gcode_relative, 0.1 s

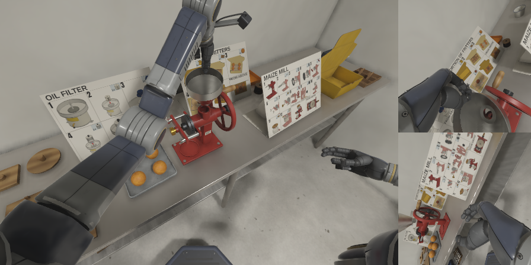R 421 -448 980, 13 99 -8, 84 -16 -53, 42, tips 15 18 124, 24 75 125, 6 76 125, -10 40 66, -21 39 59. L 657 -22 1170, -1 1 -100, -100 0 1, 0, tips 16 -39 125, 25 -50 125, 9 -51 125, -10 -43 56, -22 -42 51. Base. Head 0 50. Camera 111 -3 1477, 64 0 -77, 0 -100 0

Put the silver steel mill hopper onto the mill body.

T2 G91 G1 X-0.4 Y0.2 Z-1.0 A0.5 B2.0 C0.0 S0.0
T2 M100 (middle) 0.4 1.5 -1.5
